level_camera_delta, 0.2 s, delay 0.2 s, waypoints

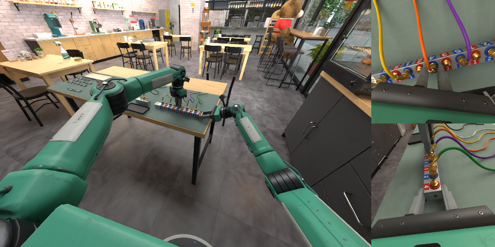R 101 453 625, -85 38 35, 38 0 92, 35. L -46 424 692, -1 100 0, 66 0 -75, 18. Camera 473, 0 64 77, 100 0 0

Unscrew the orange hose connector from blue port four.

R500499500500499500490 L500500500500486500482
